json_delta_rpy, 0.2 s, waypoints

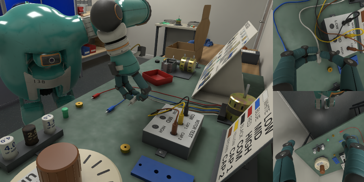R 355 -110 333, 0 0 -100, 0 100 0, 126, tips 0 -75 146, 12 74 147, -12 74 147. L 637 155 78, 16 32 -93, 97 14 21, 4, tips 0 12 129, 12 -9 130, -12 -10 130. Base. Camera 1033 -115 338, -75 50 -44, 53 84 5

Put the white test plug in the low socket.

{"right": {"position": {"x": 0.0, "y": -0.1, "z": 0.0}}, "left": {"position": {"x": 0.9, "y": 5.3, "z": 9.6}, "rotation": {"roll": 8.2, "pitch": -0.4, "yaw": -5.0}, "grip": 0.00, "thumb": {"thumb_x": 0.0, "thumb_y": -13.7, "thumb_z": -9.7}, "index": {"index_x": 0.0, "index_y": 10.3, "index_z": -6.9}, "middle": {"middle_x": 0.0, "middle_y": 12.6, "middle_z": -7.0}}}
